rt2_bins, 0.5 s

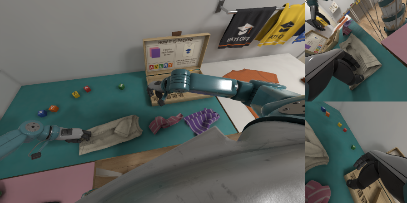R 416 -198 943, 1 0 -100, 97 24 1, 47, tips 15 16 124, 21 78 125, 4 77 125. L 432 224 797, 0 -1 -100, 12 99 -1, 24, tips 15 -27 124, 21 -66 125, 4 -66 125. Base. Head -26 56. Camera 109 -32 1424, 51 -25 -83, -44 -90 0

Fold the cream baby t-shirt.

0 128 128 128 128 128 128 131 128 128 128 128 128 128 128 128 128 128 122 127 128 128 128 255 129 116 125 128 136 126 128 134 126 128 128 128 128 128
